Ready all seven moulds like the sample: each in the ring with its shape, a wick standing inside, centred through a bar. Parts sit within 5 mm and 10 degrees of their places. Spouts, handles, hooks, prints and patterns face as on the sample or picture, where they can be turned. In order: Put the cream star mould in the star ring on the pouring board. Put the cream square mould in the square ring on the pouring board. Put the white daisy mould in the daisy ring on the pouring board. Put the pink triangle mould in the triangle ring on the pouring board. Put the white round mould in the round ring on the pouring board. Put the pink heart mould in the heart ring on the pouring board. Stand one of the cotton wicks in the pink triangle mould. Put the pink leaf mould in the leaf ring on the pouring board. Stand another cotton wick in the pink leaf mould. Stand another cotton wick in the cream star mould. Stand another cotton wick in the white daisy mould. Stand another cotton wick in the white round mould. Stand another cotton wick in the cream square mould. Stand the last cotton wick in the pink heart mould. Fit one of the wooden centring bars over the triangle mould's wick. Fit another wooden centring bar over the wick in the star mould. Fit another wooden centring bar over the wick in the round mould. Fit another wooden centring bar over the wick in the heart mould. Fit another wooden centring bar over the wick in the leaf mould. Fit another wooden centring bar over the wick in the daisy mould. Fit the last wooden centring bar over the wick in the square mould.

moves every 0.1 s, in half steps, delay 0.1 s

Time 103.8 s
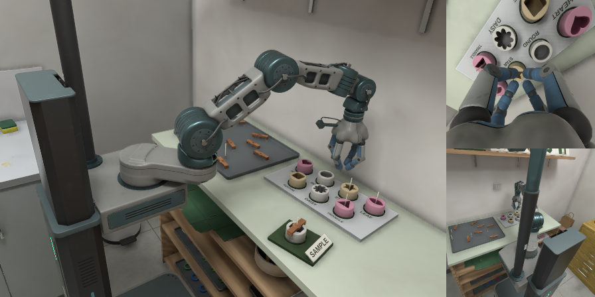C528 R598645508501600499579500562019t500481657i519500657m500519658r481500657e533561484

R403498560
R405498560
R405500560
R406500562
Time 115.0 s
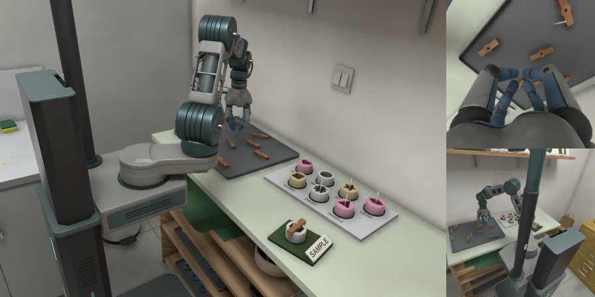C528 R511645581500600499579500562019t500481657i519500658m500519658r481500657e495548519

R427504585e472520565
R430514580e472524565
R439522568
R463528543
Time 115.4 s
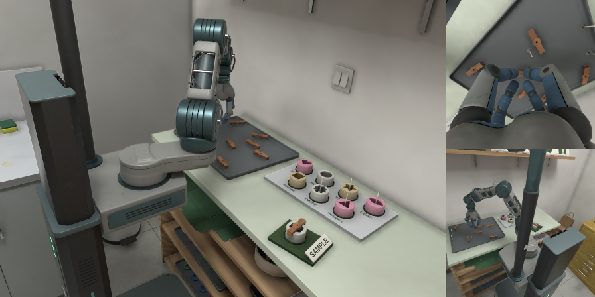C528 R498647596500600499579500562019t500481657i519500658m500519658r481500657e489553533

R485532519
R497522505
R500510500
hold
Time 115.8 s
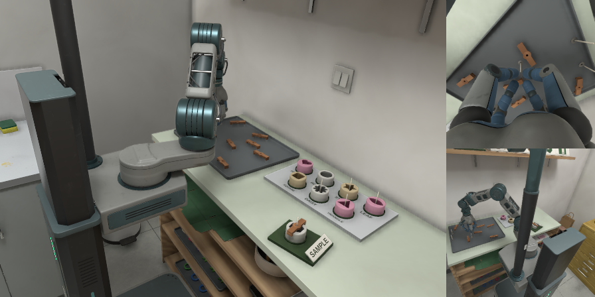C528 R494652600500600500579500562019t500481657i519500658m500519658r481500657e488555536

hold
hold
R500512500
R502526499
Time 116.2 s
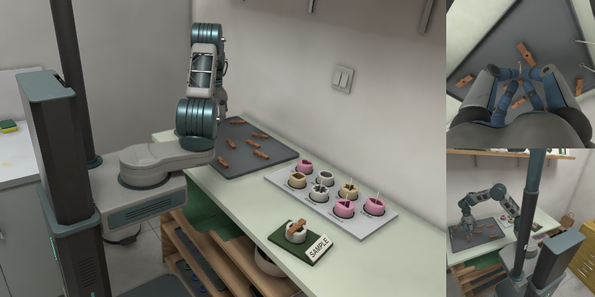C528 R494654600500600500579500562019t500481657i519500658m500519658r481500657e488555536

R501536498
R501536498t500505500i495500500m500495500r505500500
R500530500
R500522500t500505500i495500500m500495500
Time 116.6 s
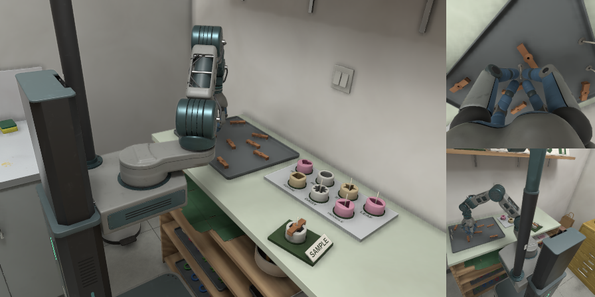C528 R494660600500600500579500562012t500485658i515500658m500516658r484500657e488558539

R500512500t500505500i495500500m500494500r505500500
Rt500505500i495500500m500495500r505500500
Rt500505500i495500500m500494500r505500500
Rt500506499i494500499m500493499r506500499
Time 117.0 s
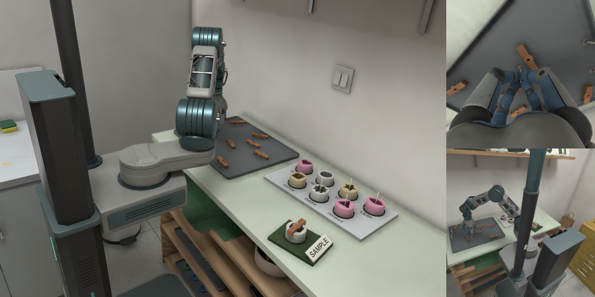C528 R494662600500600500579500562004t500489659i512500659m500512659r488500658e488558539

Rt500504499i495500499m500495499r505500499
Rt500506497i493500497m500492496r508500496
R500496500t500508495i489500493m500487492r511500493
R500480500t500510494i486500491m500484490r514500491
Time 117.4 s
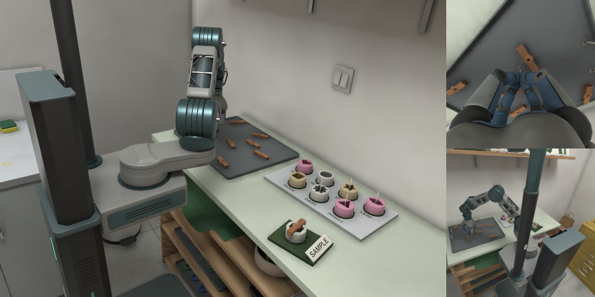C528 R494661600500600500579500562000t500492658i508500657m500509658r490500658e488558539

R500460500
R503436497
R514420490r514500492
R539430469i486500492m500484491r515500492
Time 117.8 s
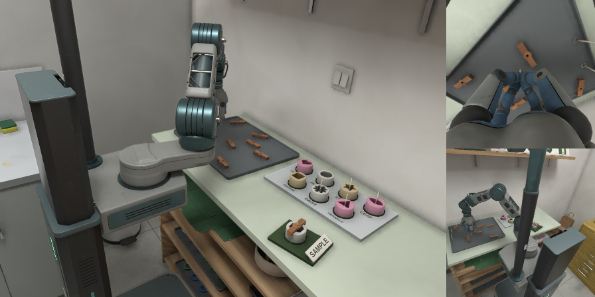C528 R495649599500600500579500562000t500492657i507500657m500509658r490500657e488553534

R562454450
R579478436
R584494433m500484490
R586500432
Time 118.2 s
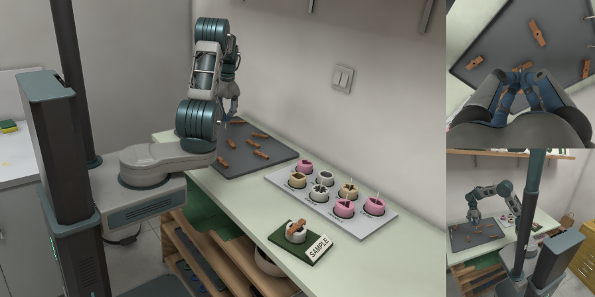C528 R513643585500600500579500562000t500492657i507500657m500509658r490500657e494549523

R588500432
R588500432
R586502432e536504452
R586500432e535504456
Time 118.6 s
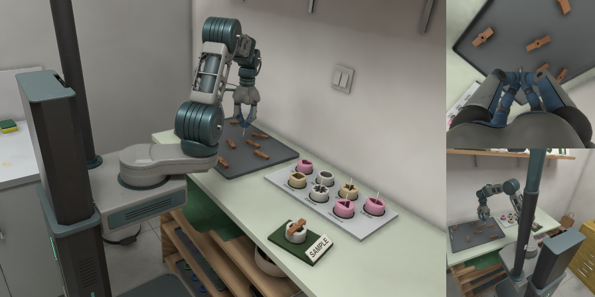C528 R529643573500600500579500562000t500492657i507500657m500509658r491500657e502548513

R586500430e532502461
R586500432
R586500432
R586498432
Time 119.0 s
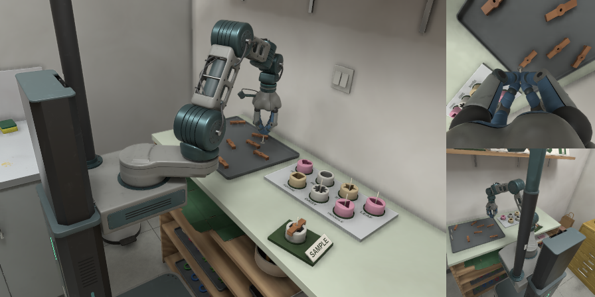C528 R548643558500600500578500562000t500492657i507500657m500509658r491500657e509549505

R586500432
R586500432
R586500430
R586500432
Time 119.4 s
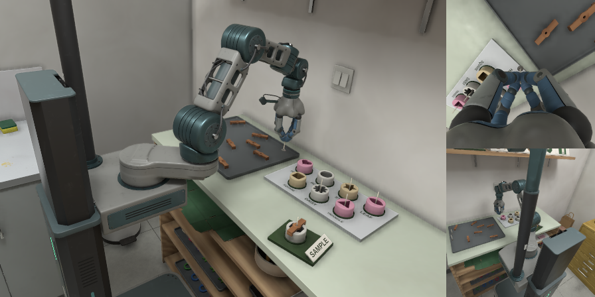C528 R568643542499600500578500562000t500492657i507500657m500509658r491500657e517551499

R586500432
R586502432
R584502433
R579504436499500498500
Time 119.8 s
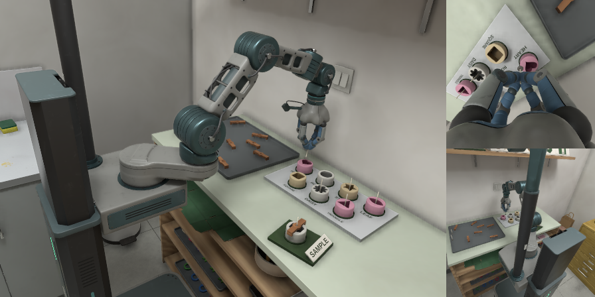C528 R586644528499600500578501562000t500492657i507500657m500509658r491500657e526556494

R571508445e540534480
R551512460
R532516476
R514512490
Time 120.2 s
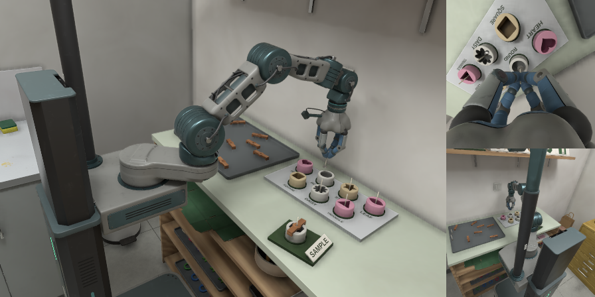C528 R596646520500600500578500562000t500492657i507500657m500509658r491500657e533562491

R505506496
hold
hold
hold
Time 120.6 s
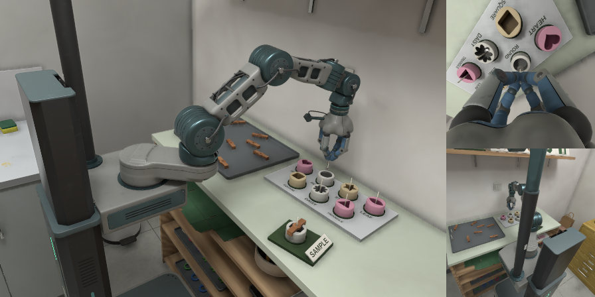C528 R596647520500600500578500562000t500492657i507500657m500509658r491500657e533562491

R499516502
R499534502
R499546502
R500546500i486501491r515501491
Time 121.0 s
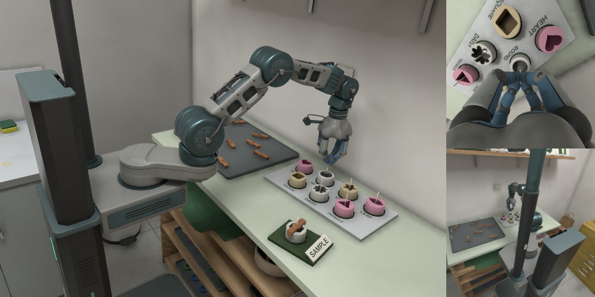C528 R596653521500600500578500562000t500492657i507500657m500509658r491500657e534564492

R499536498
R500524500t500507496i489501494m500488493r512501494
R500512500t500502499i496500498m500496498r504500498
Rt500499500i501500500m500501500r499500500
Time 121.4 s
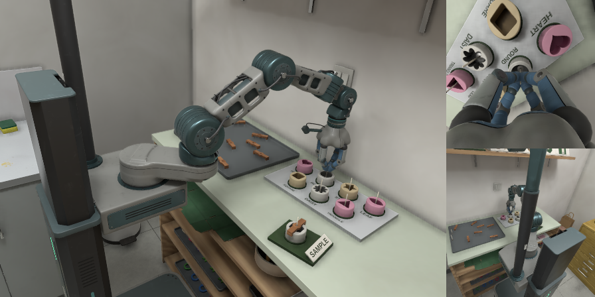C528 R596658520500600500578500562000t500492657i508500657m500510658r490500658e536566492

Rt500497500i503500500m500503500r497500500
Rt500495500i505500500m500505500r495500500
Rt500490499i510500499m500509499r491500499
Rt500493500i508500500m500506500r494500500
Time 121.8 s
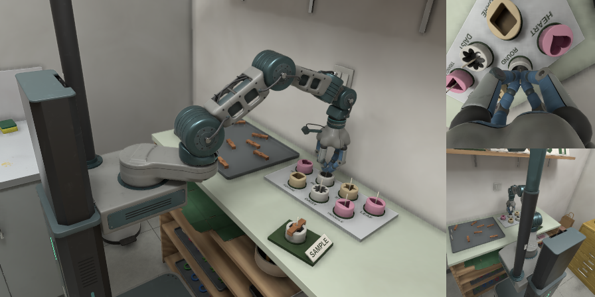C528 R596658520500600500578500562014t500484657i515500657m500517658r483500657e536566492

Ri505500500
hold
hold
R500478500
R497456503t500499500i501500501
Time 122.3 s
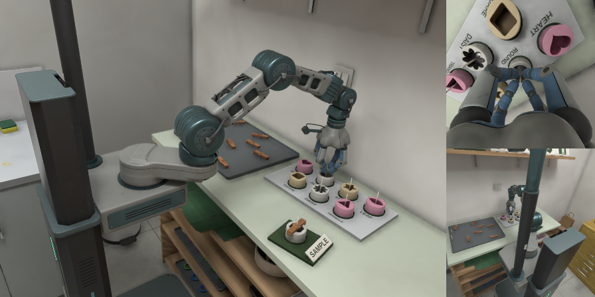C528 R596658520500600500578500562017t500482657i518500657m500518658r482500658e535565492

R483440520
R463442538i501500500
R441460562
R427480576
